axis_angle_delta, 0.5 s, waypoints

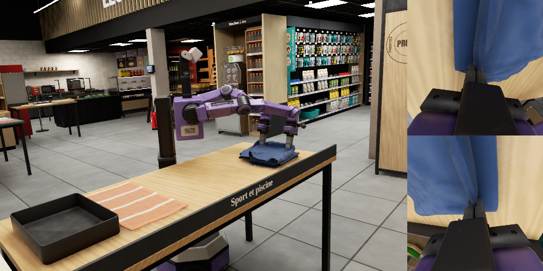R 638 -226 871, -20 -18 -96, 72 64 -27, 7. L 513 -84 871, -20 -18 -96, -72 -63 27, 6. Base. Camera -14 -2051 1361, 7 98 -20, 99 -9 -7

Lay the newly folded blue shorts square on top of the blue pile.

right position: 1.3 1.3 -1.0; rotation: 0.63 -0.77 -0.08 5.6; gripper: 0.7
left position: 1.3 1.3 -1.0; rotation: 0.66 -0.75 0.00 5.7; gripper: 0.6
base: 0.0 0.0 0.0
